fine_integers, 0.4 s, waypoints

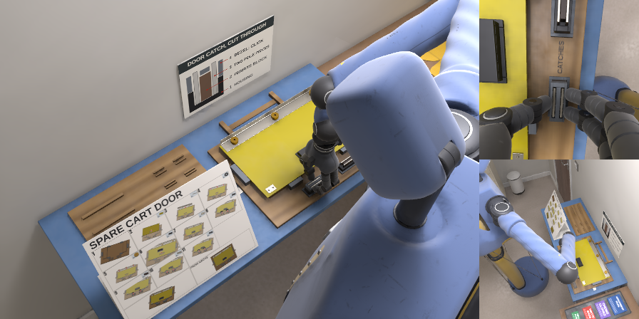R 380 -447 39, 0 -1 -100, -97 25 -1, 18, tips 0 -22 176, 15 18 177, -15 18 177. Base. Camera 17 407 1402, 36 -46 -81, -79 -62 1
37962,-44685,3929,19136,-24830,198,1776,0,-2247,17588,1517,1768,17736,-1517,1791,17735,0,0,0

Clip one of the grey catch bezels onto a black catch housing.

37887,-44689,3469,19140,-24854,201,319,0,95,16593,1517,130,17096,-1517,158,17097,4,1,0
